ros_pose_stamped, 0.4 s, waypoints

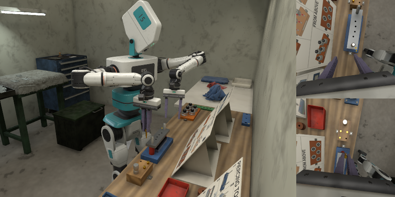R 436 -258 193, 0 0 -100, -95 -33 0, 11. L 386 18 161, 13 -18 -97, -81 -58 0, 68. Base. Camera 1110 -936 687, -66 67 -33, 71 71 2
right_pose: {position: {x: 0.4358, y: -0.2575, z: 0.1929}, orientation: {x: -0.814, y: 0.580, z: -0.001, w: 0.000}}
right_gripper: {position: 0.0114}
left_pose: {position: {x: 0.3855, y: 0.0179, z: 0.1614}, orientation: {x: 0.883, y: -0.456, z: 0.100, w: 0.051}}
left_gripper: {position: 0.0679}
base: {forward: 0.0000, left: 0.0000, turn_left: 0.000}

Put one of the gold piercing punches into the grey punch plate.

right_pose: {position: {x: 0.4061, y: -0.1244, z: 0.1880}, orientation: {x: -0.815, y: 0.580, z: 0.001, w: 0.000}}
right_gripper: {position: 0.0000}
left_pose: {position: {x: 0.3593, y: 0.1745, z: 0.1604}, orientation: {x: 0.942, y: -0.318, z: 0.101, w: 0.034}}
